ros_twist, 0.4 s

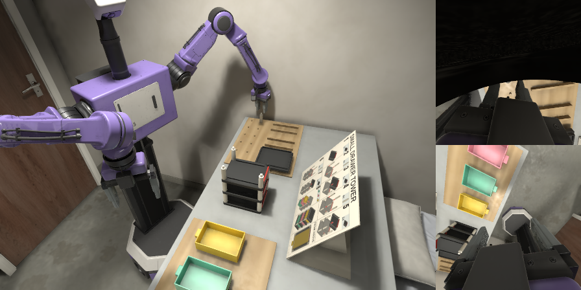R 473 -267 328, 0 0 -100, -58 -82 0, 94. L 284 622 96, 0 16 -99, 100 1 1, 36. Base. Camera 941 -434 821, -55 57 -62, 75 65 -7

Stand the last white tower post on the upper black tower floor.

right_twist: {linear: {x: 0.000, y: 0.000, z: 0.000}, angular: {x: 0.00, y: 0.00, z: 0.00}}
right_gripper: {position: 0.094}
left_twist: {linear: {x: 0.002, y: 0.000, z: -0.096}, angular: {x: 0.00, y: 0.00, z: 0.00}}
left_gripper: {position: 0.036}
cmd_vel: {linear: {x: 0.000, y: 0.000}, angular: {z: 0.000}}
